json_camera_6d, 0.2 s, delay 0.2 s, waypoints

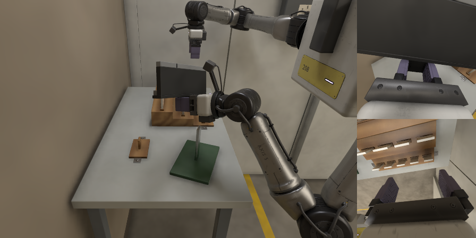R 71 -302 992, -2 87 50, -2 -50 86, 94. L 15 -44 631, -81 -5 58, 58 -13 80, 33. Base. Camera 474, 2 -87 -50
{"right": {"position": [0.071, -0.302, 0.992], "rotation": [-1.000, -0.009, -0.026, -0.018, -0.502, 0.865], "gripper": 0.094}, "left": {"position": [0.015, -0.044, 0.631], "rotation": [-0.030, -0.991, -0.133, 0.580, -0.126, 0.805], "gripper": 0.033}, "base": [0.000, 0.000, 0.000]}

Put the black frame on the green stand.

{"right": {"position": [0.072, -0.301, 0.992], "rotation": [-1.000, -0.009, -0.026, -0.018, -0.502, 0.865], "gripper": 0.094}, "left": {"position": [0.049, -0.025, 0.625], "rotation": [0.004, -0.908, -0.419, 0.399, -0.383, 0.833], "gripper": 0.000}, "base": [-0.001, 0.000, 0.001]}
